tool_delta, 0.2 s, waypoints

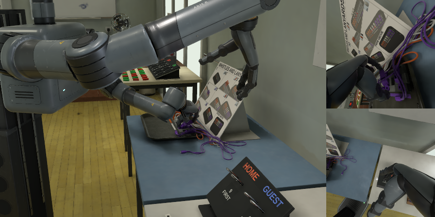R 146 173 824, -57 74 35, 79 61 0, 96, tips 17 -13 122, 29 106 123, 6 107 125, -18 107 121. L 94 500 1401, -20 83 52, -79 18 -58, 38, tips 17 -9 123, 27 -83 125, 6 -44 69, -13 -41 61. Base. Camera 558, 0 30 95, 100 1 0

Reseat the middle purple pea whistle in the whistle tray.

R500500499499500500500t500500500i500500500m500500500r500500500 L502499504499525514485t500498500i500503500m500500500r500500501 B500500500
